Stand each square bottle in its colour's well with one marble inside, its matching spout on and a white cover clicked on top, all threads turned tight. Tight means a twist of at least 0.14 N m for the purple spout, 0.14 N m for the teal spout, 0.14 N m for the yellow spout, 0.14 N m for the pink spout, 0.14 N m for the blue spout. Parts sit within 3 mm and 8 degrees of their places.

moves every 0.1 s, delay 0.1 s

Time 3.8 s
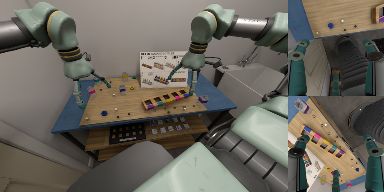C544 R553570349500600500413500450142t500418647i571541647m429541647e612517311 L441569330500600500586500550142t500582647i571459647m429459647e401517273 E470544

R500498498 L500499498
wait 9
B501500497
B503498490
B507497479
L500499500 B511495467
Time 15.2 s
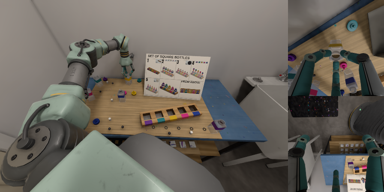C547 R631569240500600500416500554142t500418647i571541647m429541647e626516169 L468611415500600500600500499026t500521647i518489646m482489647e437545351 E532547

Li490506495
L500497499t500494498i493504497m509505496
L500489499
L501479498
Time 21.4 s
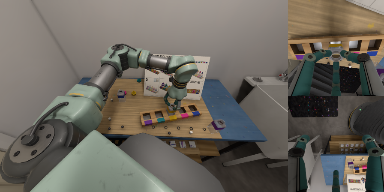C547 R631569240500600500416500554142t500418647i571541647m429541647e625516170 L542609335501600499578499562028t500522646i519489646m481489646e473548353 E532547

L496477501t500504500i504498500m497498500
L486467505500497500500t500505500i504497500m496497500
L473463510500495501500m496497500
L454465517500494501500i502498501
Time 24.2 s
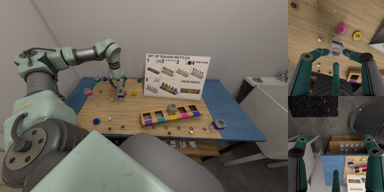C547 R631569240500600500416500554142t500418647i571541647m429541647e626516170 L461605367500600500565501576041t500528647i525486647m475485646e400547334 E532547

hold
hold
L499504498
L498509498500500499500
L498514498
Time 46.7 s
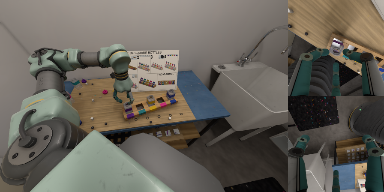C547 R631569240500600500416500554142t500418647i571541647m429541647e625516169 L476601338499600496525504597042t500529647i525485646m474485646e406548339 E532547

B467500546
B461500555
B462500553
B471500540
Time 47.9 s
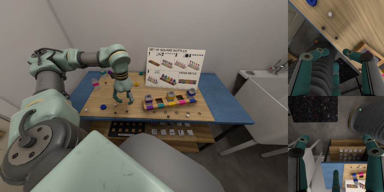C547 R631569240500600500416500553142t500418647i571541647m429541647e626516170 L476601338499600496525504597042t500529647i525485646m474485646e406548339 E532547

hold
L494488506500497500500
L485477512501494500500
L469471524502492500500
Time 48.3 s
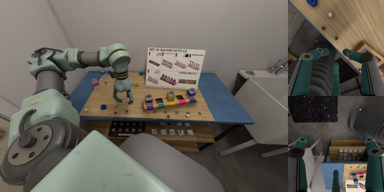C547 R631569240500600500416500554142t500418647i571541647m429541647e625516170 L475600339499600496524504597042t500529647i525485646m474485646e406548338 E532547

L456473535502493500500
L445481545501494500500
L440488550
L437494552500497500500
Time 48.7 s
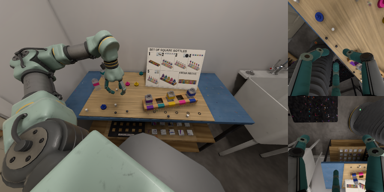C547 R631569240500600500416500554142t500418647i571541647m429541647e626516170 L460592352500600497516502599042t500529647i525485646m474485646e395546330 E532547

L436497553501497500500
L436499553501497501500
L436500552501497501500
L436502552501498501500
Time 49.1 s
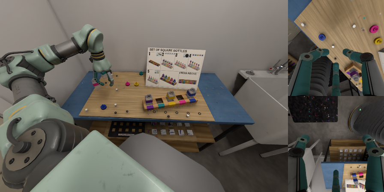C547 R631569240500600500416500554142t500418647i571541647m429541647e626516170 L441591368500600497513503599042t500529647i525485646m474485646e390548324 E532547

L436504553501498501500
L437507553501497501500
L438510552502497501500
L441517549502496501500
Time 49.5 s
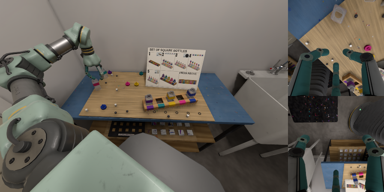C547 R631569240500600500416500554142t500418647i571541647m429541647e626516170 L421593385500600497510502599042t500529647i525485646m474485646e390548324 E532547

L446523545502495501500
L458528534502493501500
L472530523502493501500
R500499498 L486523512
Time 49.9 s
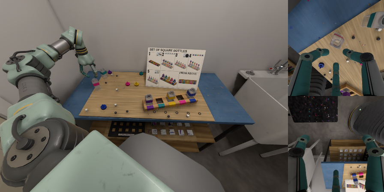C547 R631569240500600500416500554142t500418647i571541647m429541647e626516170 L408600396500600498505502600042t500529647i525485646m474485646e394548328 E532547

hold
hold
hold
L500498499
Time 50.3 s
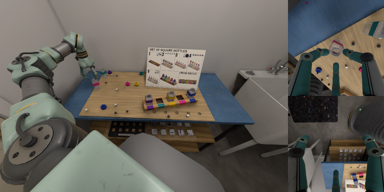C547 R631569240500600500416500554142t500418647i571541647m429541647e626516170 L405605399500600499502501600042t500529647i525485646m474485646e395550329 E532547

hold
L500499499
L500504499
L500509498501500500500
L500513498
L500515498
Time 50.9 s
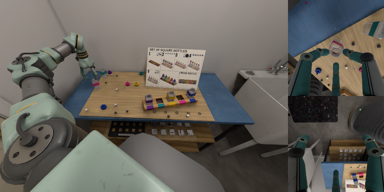C547 R631569240500600500416500554142t500418647i571541647m429541647e626516170 L405606399500600500502500600042t500529647i525485646m474485646e395550329 E532547

L500512499
L500509499
L500505499
hold
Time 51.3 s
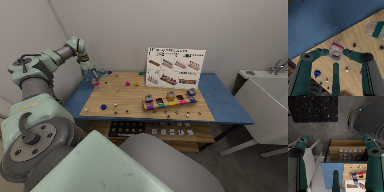C547 R631569240500600500416500554142t500418647i571541647m429541647e626516170 L405611399500600500502500600042t500529647i525485646m474485646e394552329 E532547

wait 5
L500498498
hold
hold
hold
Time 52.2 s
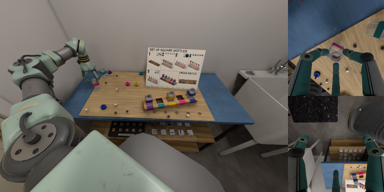C547 R631569240500600500416500554142t500418647i571541647m429541647e626516170 L405612398500600500502500600042t500529647i525485646m474485646e394552328 E532547

Lt500496500i497502500m503502500
Lt500495500i496502500m509505500
Lt500495500i496502500
Lt500495500i496502500m504502500
Lt500495500i496503500m503501500
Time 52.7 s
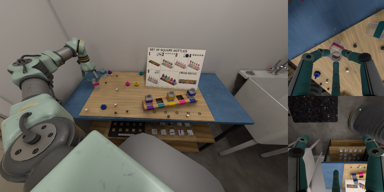C547 R631569240500600500416500554142t500418647i571541647m429541647e626516170 L405612398500600500502500600030t500524647i521487646m481489646e394552328 E532547

hold
Lt500498499i497502499m504502499
Lt500494497i492505496m509505496
Lt500490495i487508493m514508493
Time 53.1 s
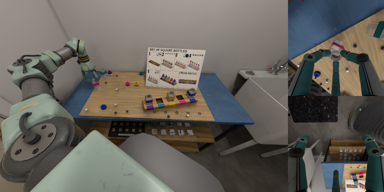C547 R631569240500600500416500554142t500418647i571541647m429541647e626516170 L405611398500600500502500600028t500522647i520488647m482489647e394552328 E532547

Lt500491496i489507494m512507494
Lt500494497i493505497m510506495
hold
L501497499
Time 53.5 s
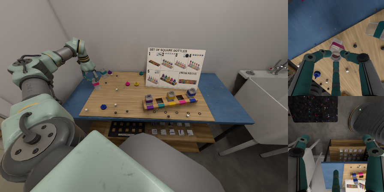C547 R631569240500600500416500554142t500418647i571541647m429541647e626516170 L405612398500600500502500600025t500521646i518489646m482490647e394552328 E532547

L501489499i494504497
Re500498502 L502479499e502491502
L506468498500502500500
L514461496500504500500
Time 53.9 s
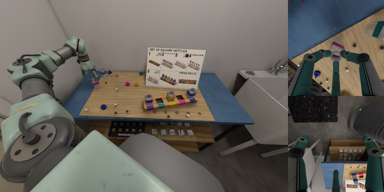C547 R631569240500600500416500554142t500418647i571541647m429541647e626516169 L405609398500600500502500600026t500521646i519489646m482490647e394550328 E532547

L532460492500505500500
L551462488500505500500
L567466485500505500500
L575469483500504500500
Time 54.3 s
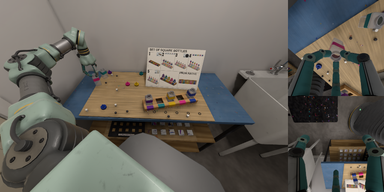C547 R631569240500600500416500554142t500418647i571541647m429541647e626515170 L415597396500600501507499600026t500521646i519489645m482490647e396547330 E532547

L579472482500504500500
L581474482500504500500
L581476481
L581477481499503499500
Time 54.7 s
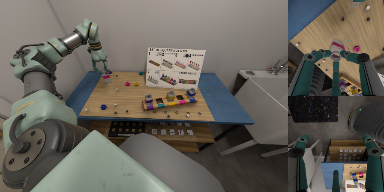C547 R631569240500600500416500554142t500418647i571541647m429541647e626515170 L436590392499600501511499599026t500521646i519489645m482490647e400545333 E532547

L581478481499503499500
L582478482499504499500
L582479482500504500500
L582480482500504500500
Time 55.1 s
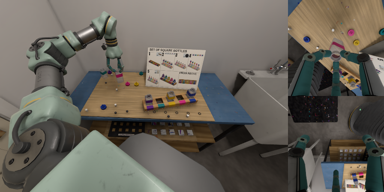C547 R631569240500600500416500554142t500418647i571541647m429541647e626516169 L465582386500600500515500599026t500521646i519489645m482490647e415540343 E532547

L582482481500504500500
L582485481500504499500
L583488481500504499500
L583490481500504499500
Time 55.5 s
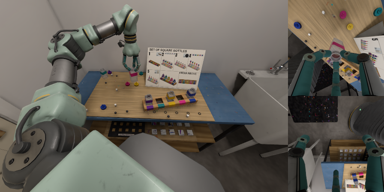C547 R631569240500600500416500554142t500418647i571541647m429541647e625516169 L490577381500600500519500598026t500521646i519489645m482490647e433536349 E532547

L583493482500504500500
L583495482500504500500
L583499482i494504498m511507494
L583502481500503499500
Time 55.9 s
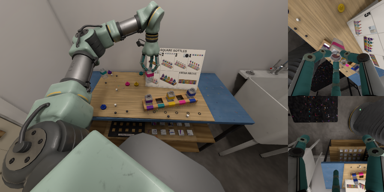C547 R631569240500600500416500554142t500418647i571541647m429541647e625516169 L516575376499600500523500597026t500521646i519489645m482490647e455534352 E532547

L583505481500503499500
L582508482500504499500
L581514482501504499500
L577522483501504499500t500493497i492504497m512507493
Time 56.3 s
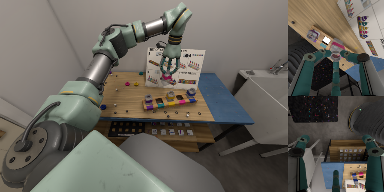C547 R631569239500600500416500554142t500418647i571541647m429541647e625516169 L542577370500600500526500596026t500521646i519489646m482490646e480534349 E532547

L564537486501505499500t500492497i491505496m513508493
L547550489500505500500t500490497i489506496m514509492
L527554494500505500500
L512549497t500490496
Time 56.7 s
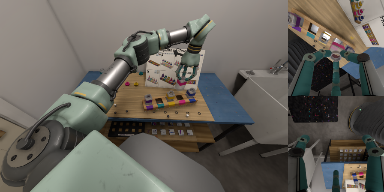C547 R631569240500600500416500554142t500418647i571541647m429541647e625516169 L561586367499600500531500595026t500521646i519489646m482490646e494538345 E532547

L503532499501502499500m515508492
Lt500494497i495504497m511506494
L499505499
hold
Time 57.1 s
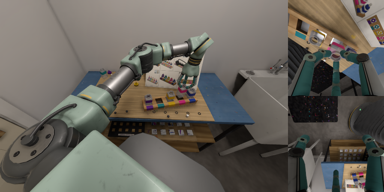C547 R631569239500600500416500553142t500418647i571541647m429541647e625516169 L565599366500600500534500594026t500521646i519489646m482490646e497547344 E532547

hold
hold
hold
hold
L497499500
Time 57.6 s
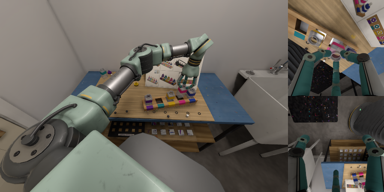C547 R631569240500600500416500554142t500418647i571541647m429541647e625516169 L565600366500600501534500594026t500521646i519489646m482490646e497547345 E532547

L496499500
hold
hold
hold
hold
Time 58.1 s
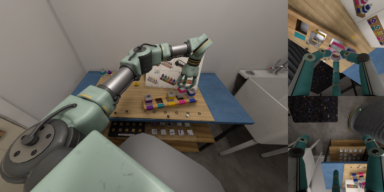C547 R631569240500600500416500554142t500418647i571541647m429541647e625516169 L564600366500600501534500594026t500521646i519489646m482490646e497547345 E532547

L498499498499501500500
L498501497497502500500
L498502495496504500500
L498504495495504500500
L498505497
L498507498
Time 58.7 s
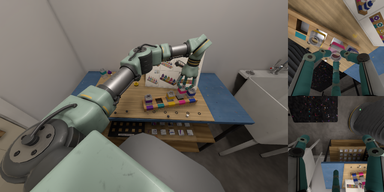C547 R631569240500600500416500554142t500418647i571541647m429541647e625516169 L564600365500600497537503593026t500521646i519489646m482490646e497547345 E532547

L498507499
L499507499
L499506499
L498506499
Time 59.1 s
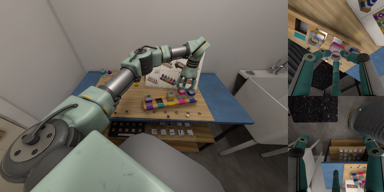C547 R631569240500600500416500554142t500418647i571541647m429541647e625516169 L564603365499600495538505593026t500521646i519489646m483490646e497549345 E532547

L498507499
L498507499
L498507500
L498507500
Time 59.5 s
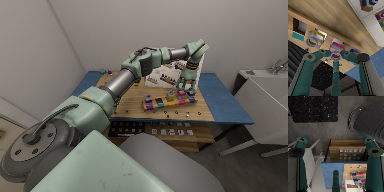C547 R631569240500600500416500554142t500418647i571541647m429541647e625516169 L564606365499600495538504593026t500521646i519489646m483490646e497551345 E532547

L498507499
L498507499
L498506499
L498505499
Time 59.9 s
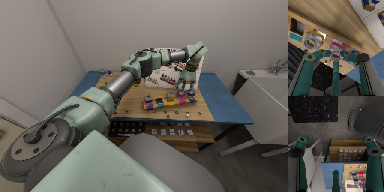C547 R631569240500600500416500554142t500418647i571541647m429541647e625516169 L564608365499600495538505593026t500521646i519489646m483490646e497552345 E532547

hold
hold
hold
Lt500497499i497502499m506504497
L498499500t500500501i499500500m501500500
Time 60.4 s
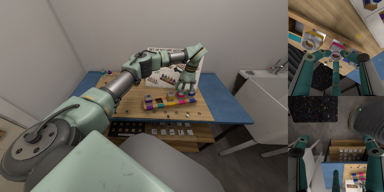C547 R631569240500600500416500554142t500418647i571541647m429541647e625516169 L564609365500600496538504593026t500521646i519489646m482490646e497553345 E532547

L498498500t500502500i501499500m499499500
L498496500t500503500i503499500m497498500
Re501500502 L499490499t500504500i504498500m496498500e504499498
L499483499t500505500i505498500m494497500
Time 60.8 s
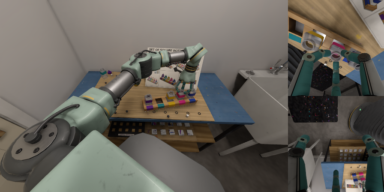C547 R631569240500600500416500554142t500418647i571541647m429541647e625516169 L564609365499600495538504593030t500524646i521488646m481489646e497553345 E532547

L498477499t500504500i503498500m495497500
L497475500t500503500
L497480500
Li501500501
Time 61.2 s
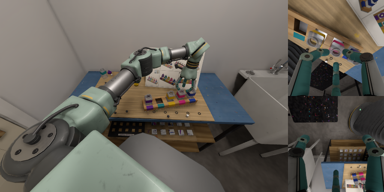C547 R631569240500600500416500554142t500418647i571541647m429541647e625516169 L564602365500600495538504593040t500528646i524486646m475486646e497549345 E532547

hold
hold
L498498499
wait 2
B500501500
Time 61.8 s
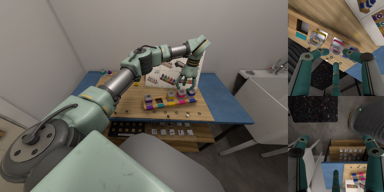C547 R631569240500600500416500554142t500418647i571541647m429541647e625516169 L564601365499600495538505593041t500529646i525486647m475486646e497549345 E532547

B506507500
B515519500
B526532500
B532541500
